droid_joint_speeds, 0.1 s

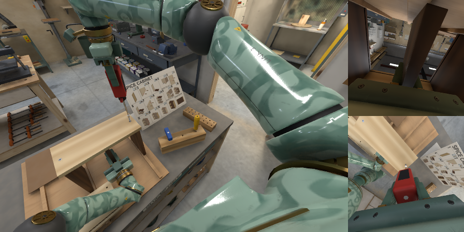R joints 109 7 -98 52 148 -120 14, 551 -75 1320, 0 -2 -100, 95 -32 0, 42. L joints 50 -4 -125 50 10 -116 -5, 520 62 986, 97 20 13, -20 98 0, 16. Torso joints 514. Base. Head -30 45. Camera 92 -41 1554, 61 -35 -71, -50 -87 0

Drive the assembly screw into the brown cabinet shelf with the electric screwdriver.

[-0.04, 0.06, 0.00, 0.11, -0.07, 0.07, 0.00, 0.99, 0.00, 0.00, 0.00, 0.00, 0.00, 0.00, 0.00, 1.00, 0.000, 0.000, 0.000, 0.00, 0.00, 0.00]
